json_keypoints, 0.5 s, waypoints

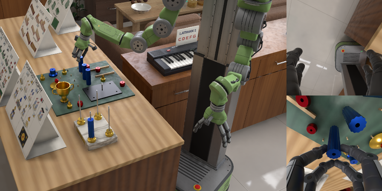R 277 -721 883, 10 -33 -94, 96 30 0, 21, tips 18 -19 146, 18 18 146, -18 5 146, -18 -6 145. L 384 251 908, 0 0 -100, 0 -100 0, 126, tips 18 74 147, 18 -74 147, -18 -74 147, -18 74 147. Base. Camera 1532 731 1956, -65 -49 -58, -63 78 4
{"right": {"points": [264.8, -681.6, 996.0, 257.1, -726.8, 883.3, 296.3, -714.7, 883.2], "thumb": [18.4, -18.7, 146.3], "index": [18.4, 18.3, 145.9], "middle": [-18.4, 5.0, 145.5], "ring": [-18.4, -5.5, 145.5]}, "left": {"points": [383.8, 250.7, 1028.2, 383.5, 177.8, 908.1, 383.5, 323.9, 908.3], "thumb": [18.4, 74.0, 146.6], "index": [18.4, -74.1, 146.5], "middle": [-18.4, -74.1, 146.5], "ring": [-18.4, 74.1, 146.5]}, "base": [0.0, 0.0, 0.000]}

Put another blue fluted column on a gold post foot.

{"right": {"points": [361.8, -574.0, 1107.7, 370.5, -610.9, 993.1, 391.8, -595.3, 992.7], "thumb": [18.4, -5.1, 141.3], "index": [18.4, -0.3, 138.5], "middle": [-18.4, -12.8, 136.5], "ring": [-18.4, 12.4, 136.4]}, "left": {"points": [383.9, 251.2, 1028.0, 383.7, 178.1, 908.1, 383.7, 324.2, 908.0]}}
